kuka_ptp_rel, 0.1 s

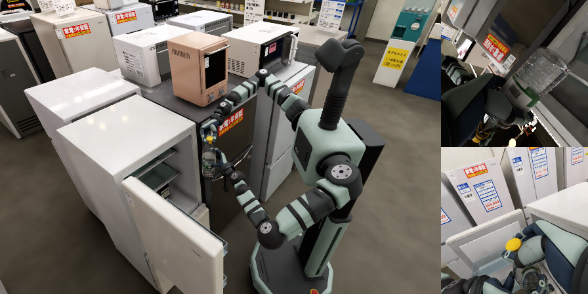R joints 124 69 50 119 4 -11 -11, 495 -126 1193, -8 92 -38, 100 8 0, 8, tips 13 23 103, 14 48 104, 5 40 53, -9 36 47. L joints 64 24 85 105 -17 16 152, 509 -142 1086, 91 -42 0, 42 91 0, 62, tips 13 -4 105, 18 -86 105, 4 -72 105, -10 -73 102. Torso joints 826. Camera 530 738 1870, -7 -77 -63, -99 10 0

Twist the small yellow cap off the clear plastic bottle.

R: GRIP(0.0)
L: GRIP(58.3)
L: SET_middle({middle_x 0.0, middle_y -3.9, middle_z -1.0})
L: SET_ring({ring_x 0.0, ring_y 1.0, ring_z 0.0})
